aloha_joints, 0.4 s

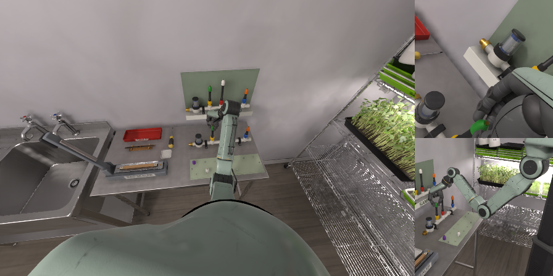R joints -15 32 97 21 -97 -28, 659 253 184, 0 0 -100, 62 79 0, 10, tips 19 42 147, 31 72 150, 8 71 149, -14 52 67. Torso joints 703. Base. Head 25 51. Camera 100 32 817, 57 27 -78, 42 -91 0
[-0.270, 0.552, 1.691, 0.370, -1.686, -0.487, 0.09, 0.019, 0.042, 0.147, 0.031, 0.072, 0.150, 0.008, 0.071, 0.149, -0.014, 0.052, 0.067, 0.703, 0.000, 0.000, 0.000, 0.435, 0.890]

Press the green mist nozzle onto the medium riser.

[-0.271, 0.555, 1.689, 0.367, -1.690, -0.487, 0.09, 0.019, 0.041, 0.147, 0.031, 0.072, 0.150, 0.008, 0.072, 0.149, -0.014, 0.052, 0.067, 0.703, 0.000, 0.000, 0.000, 0.433, 0.890]
